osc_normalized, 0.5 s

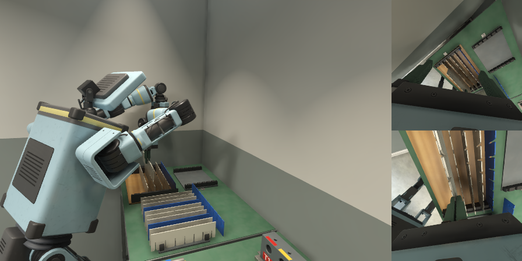R 384 -57 155, -2 -4 -100, 85 -53 0, 2. L 617 87 340, -1 0 -100, 12 -99 0, 110. Base. Camera -408 -979 580, 78 59 -20, 61 -79 3

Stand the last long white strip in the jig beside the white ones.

[-0.138, 0.387, -0.252, -0.008, -0.001, 0.000, 1.00, 0.000, 0.000, 0.000, 0.000, 0.000, 0.000, -1.00, 0.000, 0.000, 0.000]
